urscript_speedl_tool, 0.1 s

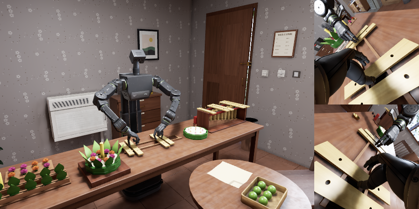R -188 665 1386, 0 100 0, 87 0 50, 41, tips 13 12 105, 20 66 105, 5 66 106, -8 34 55, -18 33 50. L 6 664 1497, 0 100 0, 87 0 50, 42, tips 13 -12 105, 20 -67 105, 5 -67 105, -8 -34 55, -18 -33 50. Base. Camera 1488, 0 25 97, 100 1 0

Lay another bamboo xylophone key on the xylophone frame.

speedl(in_tool([-0.002, 0.002, 0.046, 0.00, 0.00, 0.00]), a=5) # right
rq_move(124) # right
set_thumb([0.000, 0.000, 0.000]) # right
set_index([0.000, 0.000, 0.000]) # right
set_middle([0.000, 0.000, 0.000]) # right
set_ring([0.000, 0.000, 0.000]) # right
set_little([0.000, 0.000, 0.000]) # right
speedl(in_tool([-0.001, 0.005, 0.055, 0.00, 0.00, 0.00]), a=5) # left
rq_move(123) # left
set_thumb([0.000, 0.000, 0.000]) # left
set_index([0.000, 0.000, 0.000]) # left
set_middle([0.000, 0.000, 0.000]) # left
set_ring([0.000, 0.000, 0.000]) # left
set_little([0.000, 0.000, 0.000]) # left
set_base([0.000, 0.000, 0.00])
